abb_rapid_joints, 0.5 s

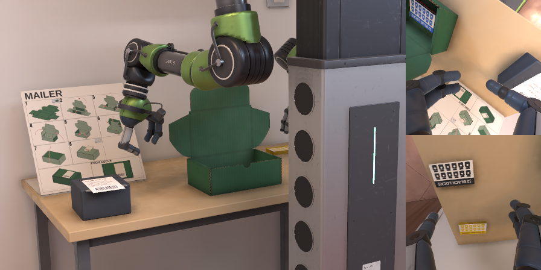R joints 2 -1 93 -40 -87 -86, 477 -303 114, 12 0 -99, 5 100 1, 126, tips 0 -74 145, 12 73 146, -12 73 146. L joints 12 -20 116 -19 -94 -74, 356 272 138, 27 -28 -92, -41 83 -37, 40, tips 0 29 130, 12 -28 131, -12 -28 130. Torso joints 779. Base. Camera -1144 843 492, 88 -43 -20, -44 -90 -3
T_ROB_R: MoveAbsJ [1.8,-1.1,92.6,-39.8,-86.7,-85.7], vmax, fine, tool0;
T_ROB_R: g_MoveTo 126.1;
T_ROB_R: Set_thumb [0.0,-73.9,144.9];
T_ROB_R: Set_index [11.5,73.1,146.3];
T_ROB_R: Set_middle [-11.5,72.7,146.4];
T_ROB_L: MoveAbsJ [12.5,-20.5,115.6,-19.3,-93.9,-74.3], vmax, fine, tool0;
T_ROB_L: g_MoveTo 40.1;
T_ROB_L: Set_thumb [0.0,29.1,129.6];
T_ROB_L: Set_index [11.5,-28.1,130.6];
T_ROB_L: Set_middle [-11.5,-28.1,130.1];
Set_torso [779.5];
Set_base [0.0,0.0,0.0];

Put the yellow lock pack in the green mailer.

T_ROB_R: MoveAbsJ [3.4,24.9,57.7,-41.0,-79.9,-79.2], vmax, fine, tool0;
T_ROB_R: Set_index [11.5,73.0,146.3];
T_ROB_R: Set_middle [-11.5,73.0,146.5];
T_ROB_L: MoveAbsJ [12.5,-20.6,115.7,-19.2,-93.9,-74.3], vmax, fine, tool0;
T_ROB_L: g_MoveTo 40.2;
T_ROB_L: Set_thumb [0.0,29.5,129.7];
T_ROB_L: Set_index [11.5,-28.7,130.0];
T_ROB_L: Set_middle [-11.5,-28.7,129.9];
Set_base [0.0,-0.1,0.0];
